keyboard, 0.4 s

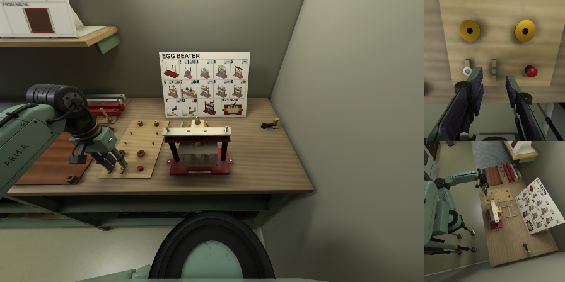R -330 416 270, 0 100 0, 100 0 -1, 34. Base. Head 0 48. Camera 475, 0 74 67, 100 0 0

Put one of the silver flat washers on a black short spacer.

> f20
